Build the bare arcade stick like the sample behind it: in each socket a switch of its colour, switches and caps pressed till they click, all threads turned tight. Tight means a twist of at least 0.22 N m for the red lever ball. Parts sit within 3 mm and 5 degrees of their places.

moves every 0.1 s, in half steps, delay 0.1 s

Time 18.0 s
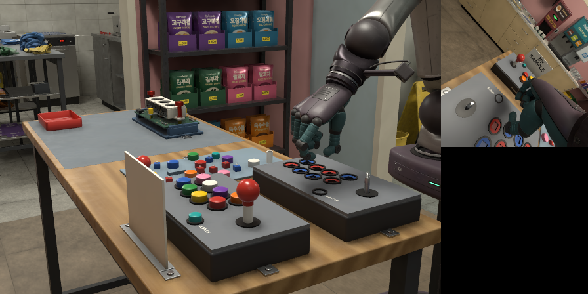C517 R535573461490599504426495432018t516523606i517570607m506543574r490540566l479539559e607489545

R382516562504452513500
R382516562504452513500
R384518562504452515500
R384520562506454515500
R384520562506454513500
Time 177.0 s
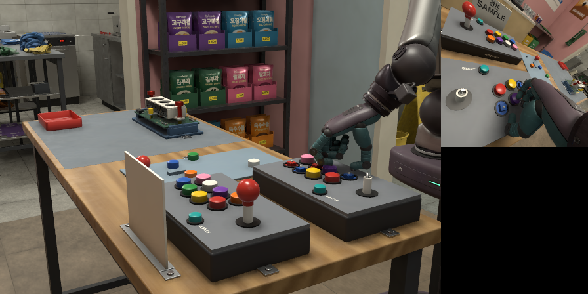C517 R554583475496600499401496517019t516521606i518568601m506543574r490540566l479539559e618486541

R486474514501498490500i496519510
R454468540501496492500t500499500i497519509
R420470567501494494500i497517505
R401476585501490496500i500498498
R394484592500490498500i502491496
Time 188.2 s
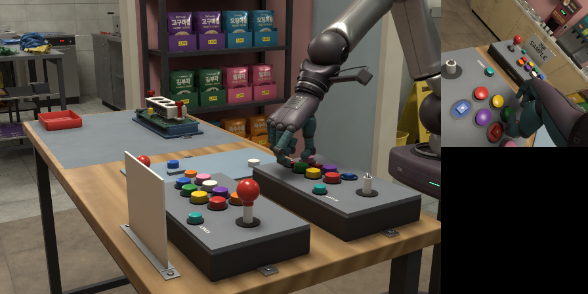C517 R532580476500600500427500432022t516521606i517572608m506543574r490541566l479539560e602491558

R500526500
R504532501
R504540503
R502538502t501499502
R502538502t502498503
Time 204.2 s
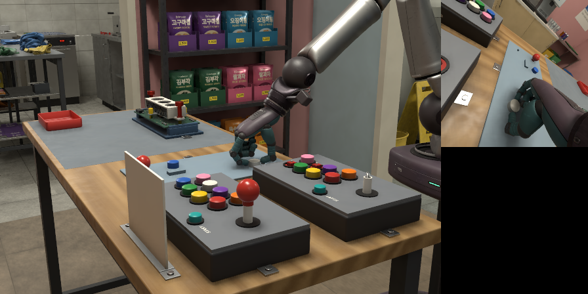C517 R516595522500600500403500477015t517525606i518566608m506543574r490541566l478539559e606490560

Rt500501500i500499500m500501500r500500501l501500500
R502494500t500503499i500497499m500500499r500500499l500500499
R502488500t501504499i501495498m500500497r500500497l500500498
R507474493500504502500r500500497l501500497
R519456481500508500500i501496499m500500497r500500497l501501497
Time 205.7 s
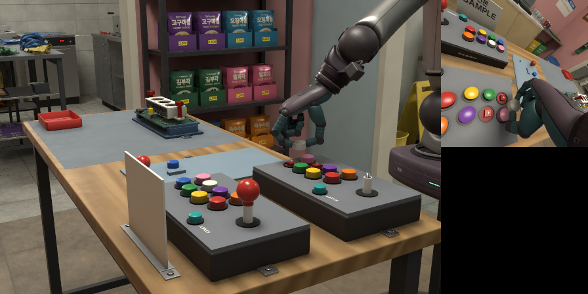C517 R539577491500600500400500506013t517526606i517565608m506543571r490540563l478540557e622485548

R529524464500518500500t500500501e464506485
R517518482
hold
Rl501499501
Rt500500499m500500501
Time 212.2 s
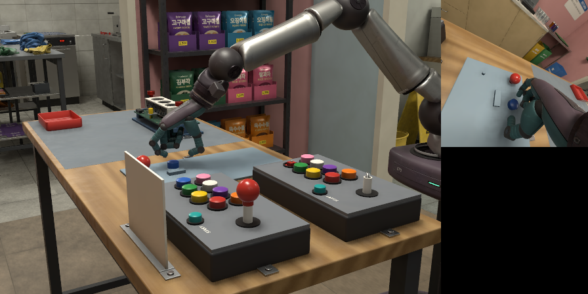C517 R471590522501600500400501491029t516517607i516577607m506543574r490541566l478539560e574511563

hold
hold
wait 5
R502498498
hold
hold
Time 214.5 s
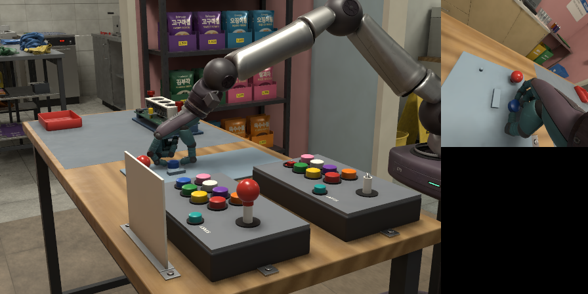C517 R469595522500600500400500490015t517524606i518566608m506543574r490541566l479539560e572512562

Rt500500499i500498499
R502496500t500502499i501495498m500500498r500500498l500501498e497504508
R502488500t500504498i501493497m500500497r500500497l500500497
R511476495500494500500t500505499m500500497
R528462486500484500500i501494499m500500497r500500497l501500497
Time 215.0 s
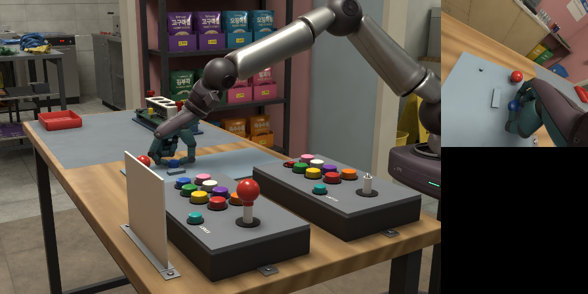C517 R469594522500600500400500490012t518527606i518564607m506543572r490541564l479539557e573512564

R557456472500472500500t500503499i501495499m500500497r500500497
R583456457500462500500t500501499i501496499m500500497l501501498
R601460446500454500500i500497499m500500497r499500497l500501498
R612466441500452500500t499500499m500501498r499501498
R616470440500452500500t499499500i500498499m500501500r500501500l499500500
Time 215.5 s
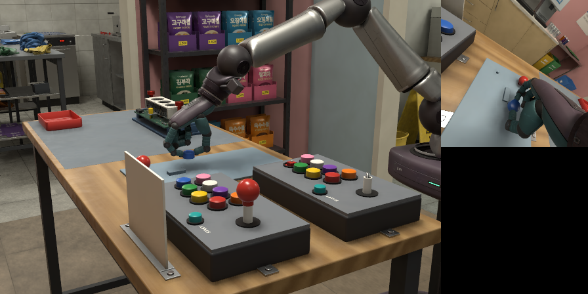C517 R483586515500600500405500468012t518527606i518565608m506543567r490541560l479540554e582505570

R618472438498452500500m500500502r500500502l500500502e545478541
R618474438498452498500i500499500m500500503r500500503
R618478438500452498500m500500503l501500502
R616478438500452498500m500500503r500500502l500500502
R616480438500450500500
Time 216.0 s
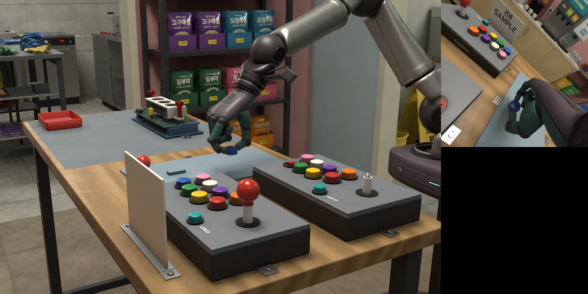C517 R507581502500600500422500438014t517526606i517565608m506544570r490541562l479540556e591500576

R612484441498450500500m500500502r500500502
R603488446498452500500l501499501e501514535
R587496456498454498500
R568506465500456498500
R548510477500464498500
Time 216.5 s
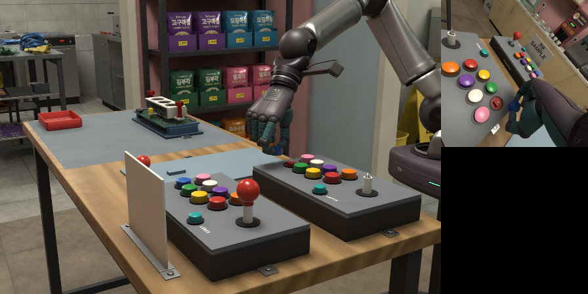C517 R528579490500600500447500415014t517526606i517565608m506544572r490541564l479539558e591503583

Rm500500501
R513504496498490500500
R504500499498496500500l500500501
hold
hold
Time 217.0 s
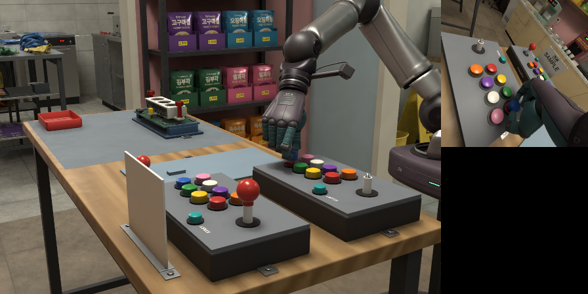C517 R532580488500600500459500409014t517526606i517565608m506544573r490541564l479539558e589506585

hold
hold
R502506500
R502514500
R502520500
R500520500
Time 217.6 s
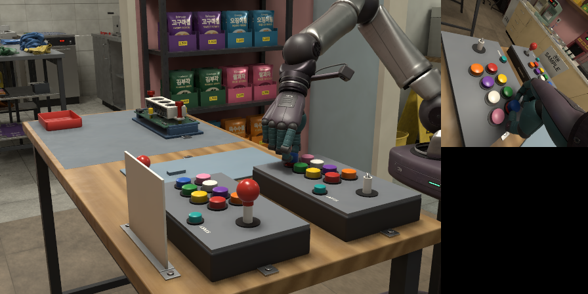C517 R532582488500600500459500409014t517526606i517565608m506544573r490541565l479539559e588506585

hold
hold
R502502500
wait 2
Rt500499500
Rt500499500
Rt500501500i500499500
Rt500498500i500502500
Rt499496501i499505500
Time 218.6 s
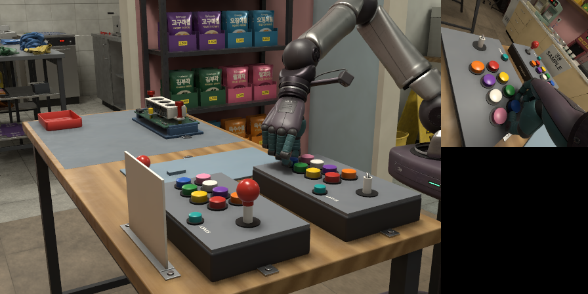C517 R532584488500600500459500409014t517525606i517565608m506544573r490541565l479539559e587506585

Rt499494501i499506500
Rt499498500i499506500
Rt500501499m500500501r500500501
hold
Rr500499501l500500501
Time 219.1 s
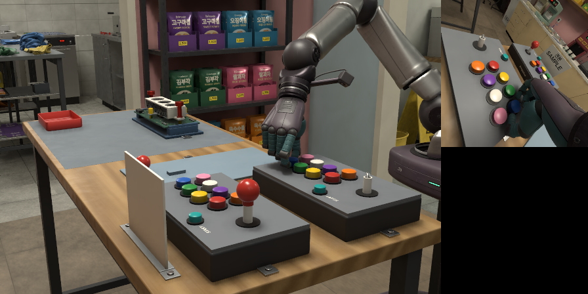C517 R532584488500600500459500409021t516522606i516573608m506544574r490541565l479539559e588506585

hold
R500488500
R500474498
R495466489i500499499
R490474474
R489486466
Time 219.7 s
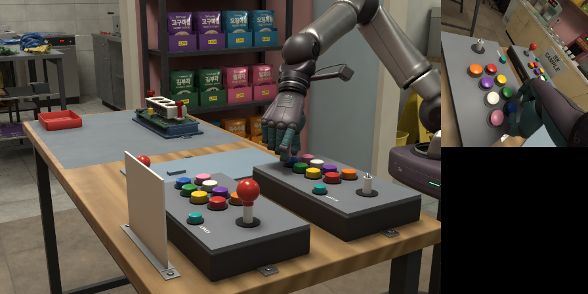C517 R531580486500600500459500409021t516522606i517572607m506544574r490540566l479539560e588506583

R490500472
R496512485
R499522496
R502530500
R502536502
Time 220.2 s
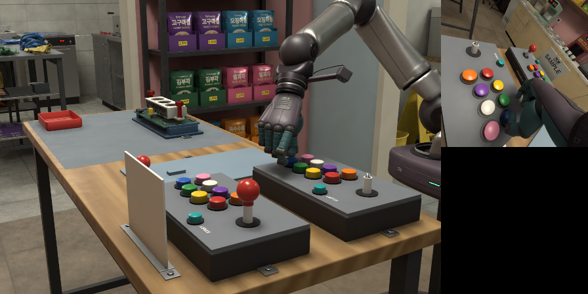C517 R530581482500600500459500409020t516523604i517572607m506544574r490540566l479539560e585506580

R504540503
Rt501498503
Rt502497503
R500536500t502496504
Rt503495505
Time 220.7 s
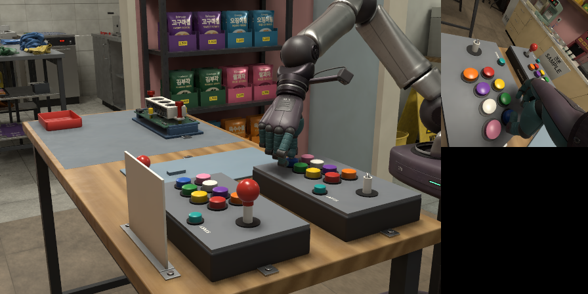C517 R530582483500600501459501409018t515525603i517572607m506544574r490540566l479539560e585506579

Rt503494505
R500530500498500500500t503489506i499506500
R493506503498502500500t501486506i499507500
R482480510498506500500t500485506
R450474527498514500500t500485504e498506512
R415476542496524501500t499488502
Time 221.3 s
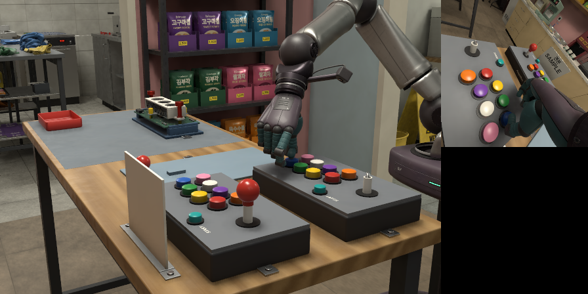C517 R528580483501600502457502410032t516514609i516578607m506544574r490540566l479539560e585506579

R388482548496530501500t501500499
R377494551498532502500t500506498
R375500551500532502500t500507497
R375502553500534502500t499505498
R375504553500534502500
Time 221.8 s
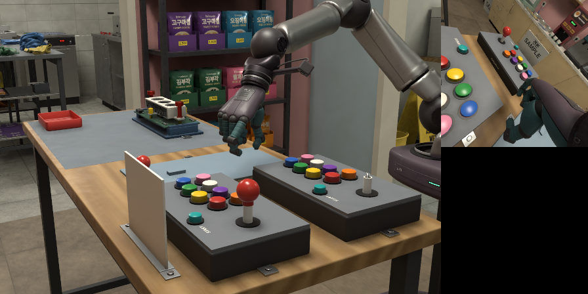C517 R505578493500600500439500420032t516514607i516579607m506544574r490540566l479539560e579510578

R375506553500534500500
R375510553500534500500e449544474
R375510551500534502500
R375512551502532502500
R378514549502532502500
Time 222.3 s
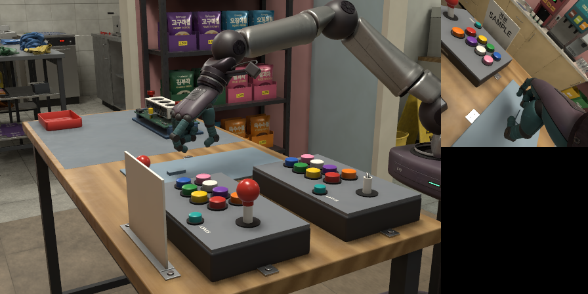C517 R479580503501600499422500437030t516516607i516579607m506544574r490540566l479539560e570518572

R386516546502534502500
R399516540500534502500
R418516533500534502500
R438516525500532502500
R461510517
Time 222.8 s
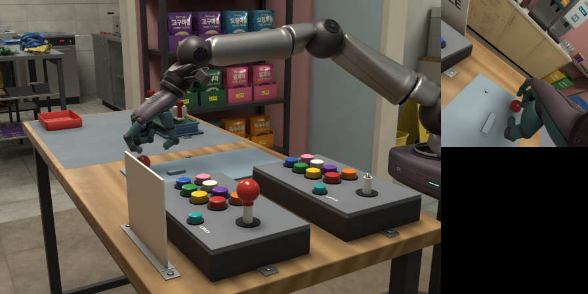C517 R457584512501600500409500458030t516516607i516579607m506544574r490540566l479539560e561528563

R483504508500512502500
R495500503
hold
hold
R502498500
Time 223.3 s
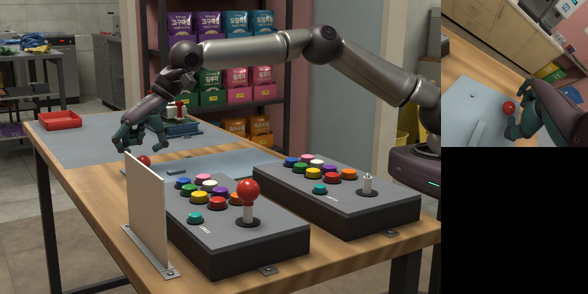C517 R453585514500600499407500464030t516516607i516579607m506544574r490540566l479539560e560529561

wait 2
R502518500
R502536502
R502542502
R500532502
R502518502
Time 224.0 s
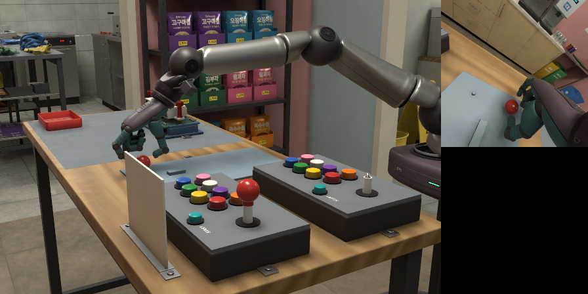C517 R453590514500600500407500464030t516516607i516579607m506544574r490540566l479539560e559531562

hold
hold
R502500500
hold
hold
Rt502512499i502488500
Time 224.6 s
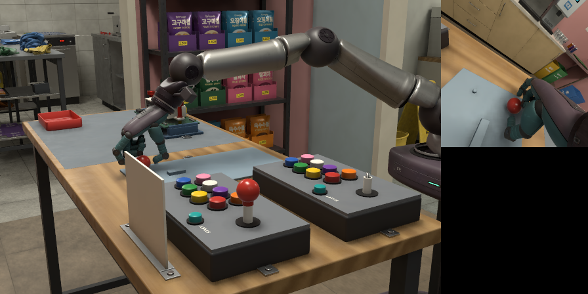C517 R453592514500600500407499464030t516516607i516579607m506544574r490540566l479539560e559531562

hold
Ri501489500
Rt500500501i499500500
Rt499498499i500497498r500500499l500500499
Rt499502498i501493497m500500497r500500497l501500497
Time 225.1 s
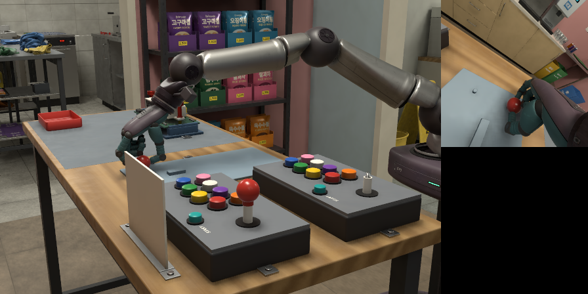C517 R453592514500600499407499464018t517523607i517569607m506544574r490540566l478539560e559531562

Rt500506497i502491496
Rt501507498i501493498m500500497r500500497l501501497
Rt501509497i501490497m500500497r500500497l501500497
Rm500500497r500500497l500500498
Ri502489497m500500497r500500497l500500498
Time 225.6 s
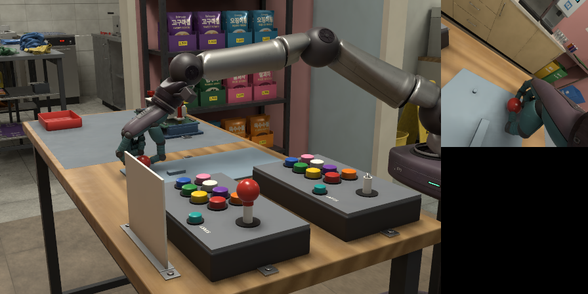C517 R453592514500600500407499464016t517524606i517567607m506544569r490540561l479539555e559531562

Rt501509497i502489496m500500497r500500497l500500498
hold
Rm500500497r500501498l500501498
hold
R502498500
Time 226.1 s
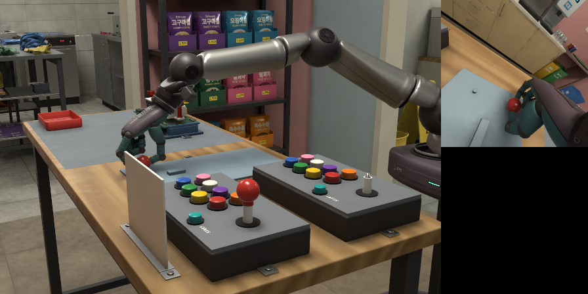C517 R453591514500600499407499464016t517525606i517567608m507544564r491541557l479540552e559531562

R502496500m500501498r499501499l500501499
R502490500
R502478500
R502460500t500509497r500502499
R506446499500498500500e503492496
R522442487500490500500e510484503
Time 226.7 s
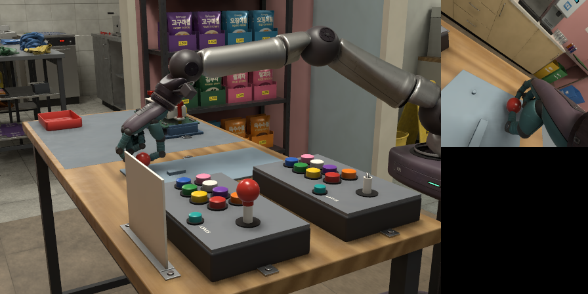C517 R453588514500600500407499464016t517525607i517567608m507545563r490542556l478541551e560530561

R544446474500478500500e518474517
R575454456500468500500e528460528
R599464442500460500500e535452535
R613470432500456500500e539452536
R620476428500454500500e536458533
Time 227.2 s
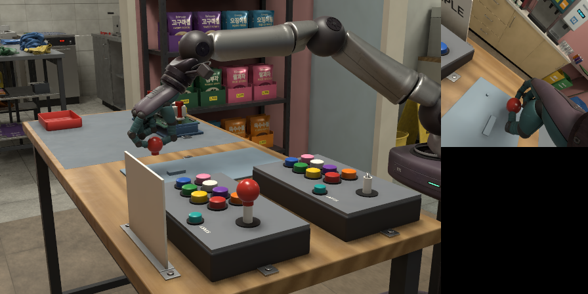C517 R465578506500600500415499448016t517525607i517567608m507545563r490543556l478541551e566521567

R622478427500452498500e532466529
R622480427500452498500e529472524
R622480427500452498500e525478520
R622482427500454500500e522482517
R621482429500454500500
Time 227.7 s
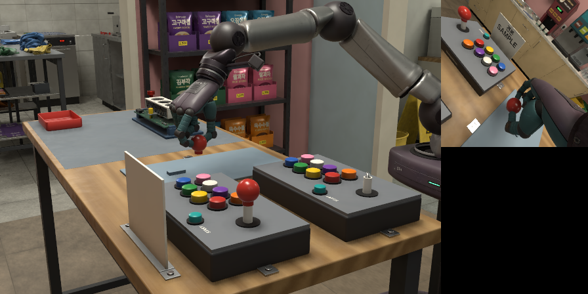C517 R490574491500600500437500422016t517525607i517567608m507545563r490543556l478541551e572515572

R622482427500454500500
R621484429500452498500
R621484429498452498500
R621484429498452498500
R622484427498454500500e494502489
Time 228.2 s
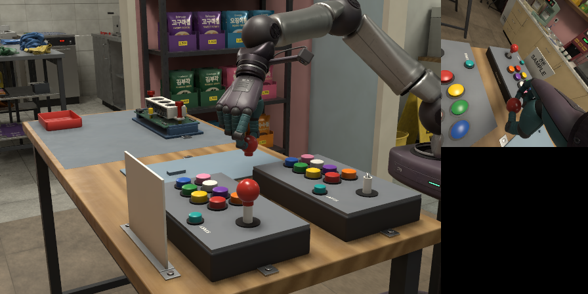C517 R514571476500600500466500406016t517525607i517567608m507545563r490543556l478541551e575513572

R622486427500454500500e490506482
R622488427500454500500
R621488429500454500500
R620488428500454498500
R613492433500452498500
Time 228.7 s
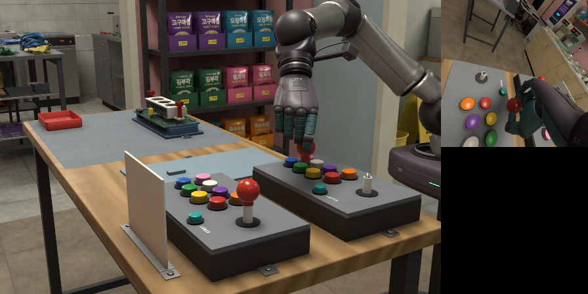C517 R539568460499600500498500400016t517525607i517567608m507545563r490543556l478541551e573513567

R602496440500452498500
R584502452498454500500
R566506463498456500500
R542506478498468500500
hold
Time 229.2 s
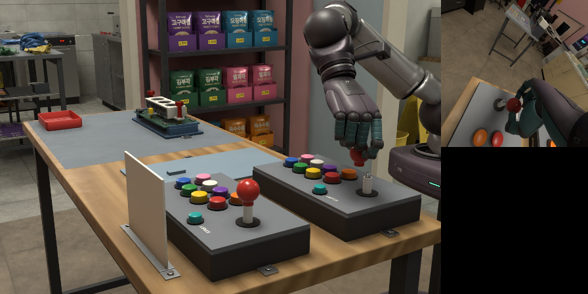C517 R557569449500600500531500405016t517525607i517567608m507545563r490543556l478541551e568518559

hold
hold
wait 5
R499498504
hold
hold
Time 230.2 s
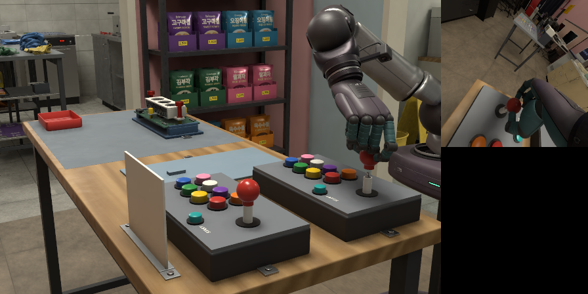C517 R559569448500600500536500407016t517525607i517567608m507545563r490543556l478541551e567518559

hold
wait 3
R502506502
R502514502
R502518502e492510501
R502516502e492510501
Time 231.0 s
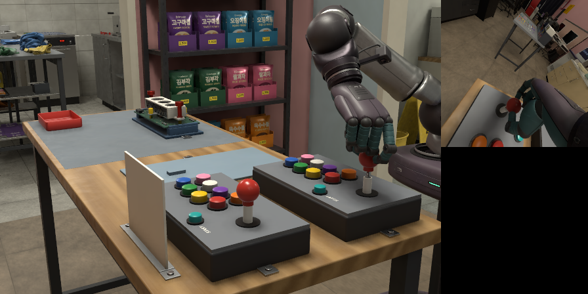C517 R559571448500600500536500407016t517525607i517567608m507545563r490543556l478541551e566519559

R502510502e494508499
Re496504499
hold
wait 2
R502502502500524500500
R501502504500550500500
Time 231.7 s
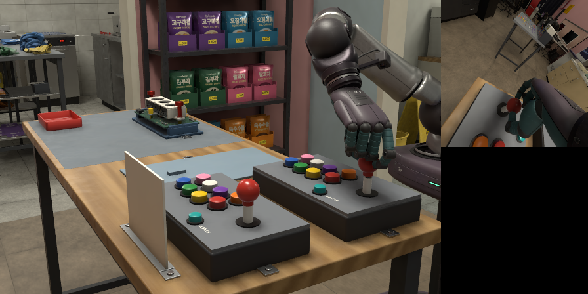C517 R559572448500600500535500406016t517525607i517567608m507545563r490543556l478541551e566519559

R501500504502586500500
R501502504502610500500
R501502506500624500500
R503504507500626502500e688378430
R503502507500624502500
